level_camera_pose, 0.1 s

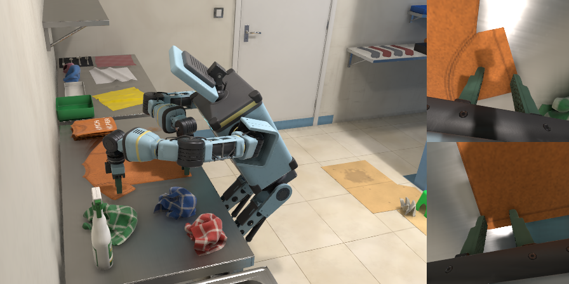R -89 964 1583, -1 100 1, -32 -1 95, 36. L -346 958 1425, 0 100 0, 30 0 -95, 42. Base. Camera 1887, 2 46 89, 100 -3 0
R478741646499600501468499595036 L414739606500600500530500405042 B500500500

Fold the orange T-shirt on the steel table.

R478742646500600500468499595036 L414741606
